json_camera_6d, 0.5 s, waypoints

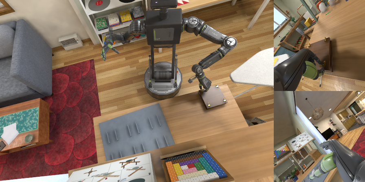R -196 -281 1272, 56 76 -33, -81 42 -42, 96, tips 15 -12 123, 21 106 124, 4 106 125, -13 107 122, -28 104 102. L 552 -13 1371, 18 41 90, -68 -60 41, 9, tips 15 -30 125, 16 -64 126, 7 -43 72, -10 -40 65, -22 -39 59. Base. Camera 2226, -14 -40 -91
{"right": {"position": [-0.196, -0.281, 1.272], "rotation": [0.177, -0.503, -0.846, -0.807, 0.417, -0.417], "gripper": 0.096, "thumb": [0.015, -0.012, 0.123], "index": [0.021, 0.106, 0.124], "middle": [0.004, 0.106, 0.125], "ring": [-0.013, 0.107, 0.122], "little": [-0.028, 0.104, 0.102]}, "left": {"position": [0.552, -0.013, 1.371], "rotation": [-0.707, 0.685, -0.174, -0.685, -0.603, 0.409], "gripper": 0.009, "thumb": [0.015, -0.030, 0.125], "index": [0.016, -0.064, 0.126], "middle": [0.007, -0.043, 0.072], "ring": [-0.010, -0.040, 0.065], "little": [-0.022, -0.039, 0.059]}, "base": [0.000, 0.000, 0.000]}

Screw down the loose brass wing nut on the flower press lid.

{"right": {"position": [-0.195, -0.283, 1.272], "rotation": [0.178, -0.504, -0.845, -0.807, 0.416, -0.419], "gripper": 0.096, "thumb": [0.015, -0.012, 0.123], "index": [0.021, 0.106, 0.124], "middle": [0.004, 0.106, 0.125], "ring": [-0.013, 0.107, 0.122], "little": [-0.028, 0.104, 0.102]}, "left": {"position": [0.548, -0.007, 1.368], "rotation": [-0.970, -0.134, 0.201, 0.203, -0.905, 0.374], "gripper": 0.006, "thumb": [0.015, -0.032, 0.124], "index": [0.016, -0.062, 0.126], "middle": [0.006, -0.043, 0.074], "ring": [-0.010, -0.040, 0.065], "little": [-0.021, -0.039, 0.059]}, "base": [0.000, 0.000, 0.000]}
